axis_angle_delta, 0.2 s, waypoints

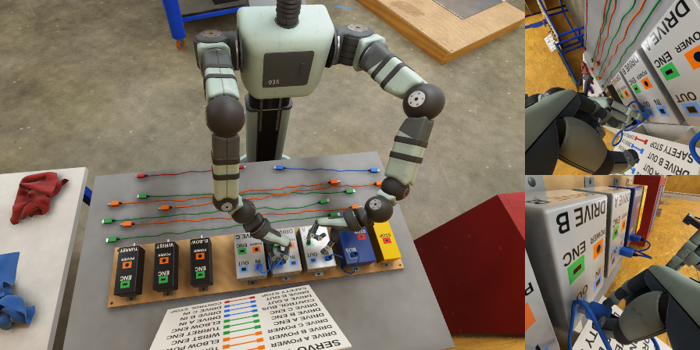R 619 -71 924, 73 0 -69, 1 100 1, 6, tips 11 26 105, 13 52 105, 6 38 53, -8 36 47. L 604 31 990, 65 -50 -57, 67 73 14, 21, tips 12 -16 104, 13 -62 105, 6 -37 62, -8 -34 55. Base. Camera 791 -182 1778, -48 10 -87, 13 99 4

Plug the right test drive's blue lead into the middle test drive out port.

right position: 0.1 -0.8 -1.4; rotation: 0.28 0.96 -0.05 0.6; gripper: 0.0; thumb: 0.7 3.6 -2.0; index: 0.8 -3.6 -2.2; middle: 0.0 0.0 0.1; ring: 0.0 -0.1 0.1
left position: 0.1 0.1 -0.1; rotation: 0.56 0.17 -0.81 0.4; gripper: 2.0; thumb: 0.0 0.1 0.0; index: 0.0 0.0 0.0; middle: 0.0 0.0 0.0; ring: 0.0 0.0 -0.2
base: 0.0 0.0 -0.1
